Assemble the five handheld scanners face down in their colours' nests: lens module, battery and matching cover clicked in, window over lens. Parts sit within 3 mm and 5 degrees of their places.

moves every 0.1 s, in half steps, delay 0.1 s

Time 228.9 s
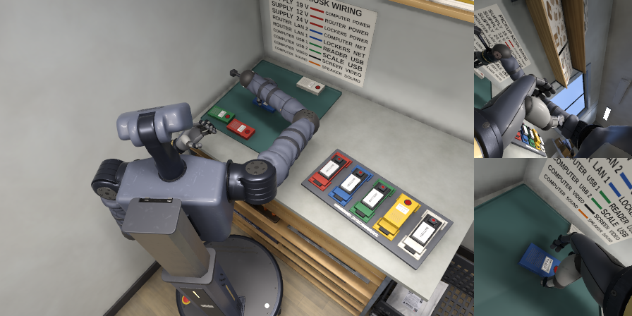C554 R494777529500600500564500577068t515505625i524588625m507589625r490540566l479539559e529732446 L442720432571462441451534420052t515486624i521420625m504420625r488419622l473417609e359792385

R500524500
R500528500
R500524500
R500518500
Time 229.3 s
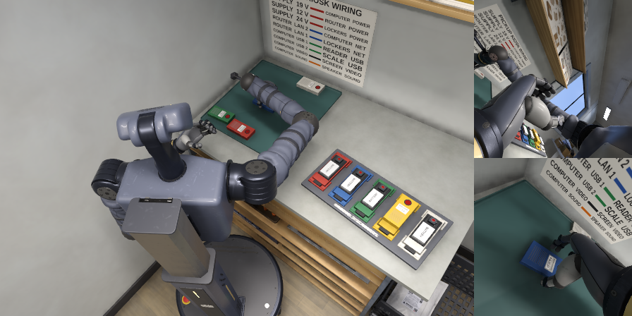C554 R494782529500600500564500577068t515505625i524588625m507589625r490540566l479539559e528734445 L442720432571462441451534420052t515486624i521420625m504420625r488419622l473417609e359792385

R500510498
R500504498
hold
Rt500502499i500496500m500496500
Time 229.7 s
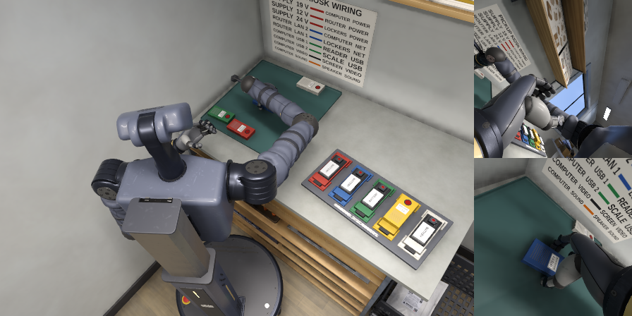C554 R494785528500600500564500577068t515505625i524588625m507589625r490540566l479539559e528735445 L442720432571462441451534420052t515486624i521420625m504420625r488419622l473417609e359792385

Rt500510499i500488500m500488500
Rt500511500i500488500m500488500
Rt500512500i500489500m500489500
Rt501509500i499498500m500498500
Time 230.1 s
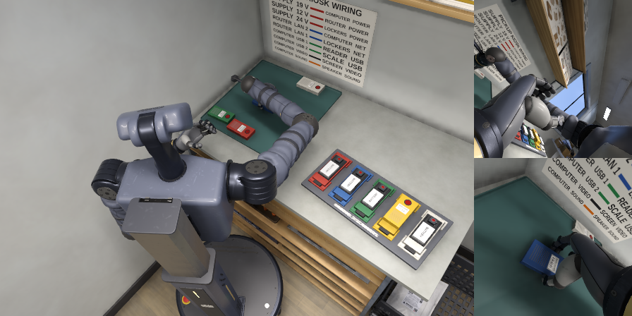C554 R494785528500600500564500577054t515510624i524580626m507580626r490540566l479539559e528735445 L442720432571462441451534420052t515486624i521420625m504420625r488419622l473417609e359792385

Rt502527495i499490498m499491497r500500498l500500498
Rt504544488i498482496m499483494r500500497l501500497
Rt504546485i498478495m499479493
Rt504547484i498474494m499475492r500500497l501501498
